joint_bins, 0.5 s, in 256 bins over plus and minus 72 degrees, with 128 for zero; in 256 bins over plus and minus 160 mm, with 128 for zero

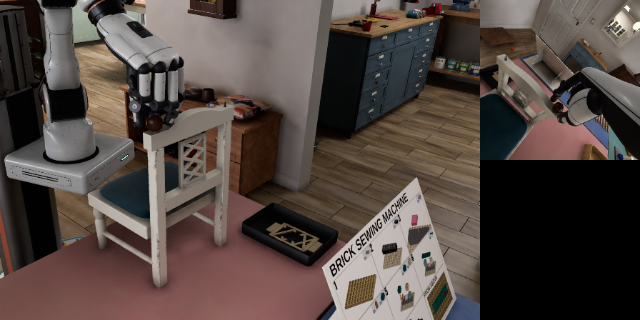R joints 45 12 73 3 78 -66, 562 -367 1147, 0 -1 -100, 99 -11 0, 6, tips 0 47 177, 42 84 179, 9 63 106, -14 58 94, -30 57 84. Torso joints 410. Base. Camera 955 -1099 1460, -26 86 -44, 95 31 5

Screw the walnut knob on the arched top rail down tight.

128 128 128 128 128 128 0 135 130 129 123 124 128 128 128 128 128 128 128 128 128 128 128 128 128 128
